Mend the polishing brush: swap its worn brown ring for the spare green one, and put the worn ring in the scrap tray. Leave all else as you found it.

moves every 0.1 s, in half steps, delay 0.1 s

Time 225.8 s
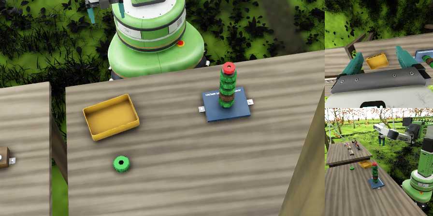C556 R438810552500600500598500519094e519763556

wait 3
Re501496497
hold
Re501490497
Re501488497
Re503486495
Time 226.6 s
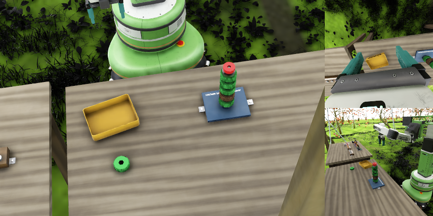C556 R438810552500600500598500519094e519761555

R500502500e503486495
R500502500e503484495
Re503484495
Re501482496
Re501482496
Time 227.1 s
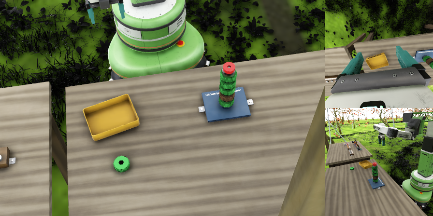C556 R438810552500600500598500519094e520757554

Re501482496
Re501480496
Re501480496
Re501480496
Re501480496
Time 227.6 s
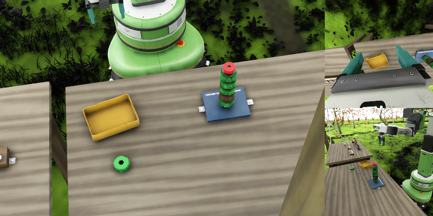C556 R438810552500600500598500519094e520752553

Re501480497
Re499482498
Re499486498
Re499488498
Re499488498
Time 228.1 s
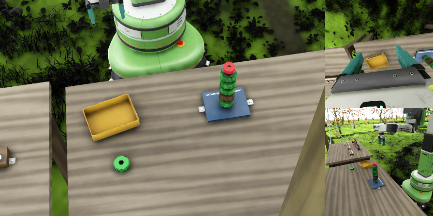C556 R438810552500600500598500519094e520747552

R500498500e499486498
Re497486499
R500498500e497492499
Re500494500
Re500494500
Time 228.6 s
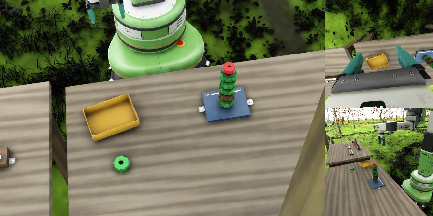C556 R438810552500600500598500519094e520744552

hold
hold
hold
hold
hold
B504499500
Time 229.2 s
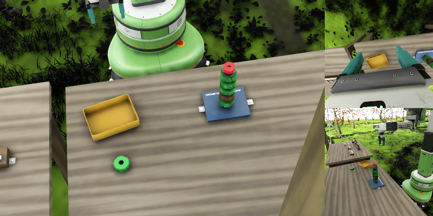C556 R438810552500600500598500519094e520744552

B511496500
B518493500
B524491500
B528490499
B531489499
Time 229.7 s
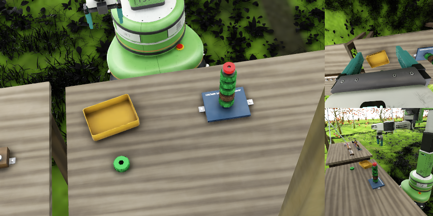C556 R436810542500600500598500519094e518744540

B531488500
B529489500
B526491500
R501498502 B520493500
B513495500
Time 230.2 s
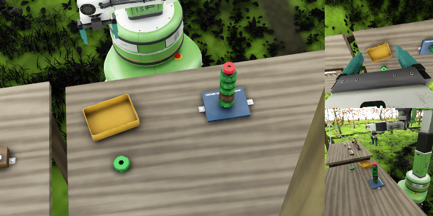C556 R433810526500600500598500518094e515744524

hold
hold
hold
hold
hold
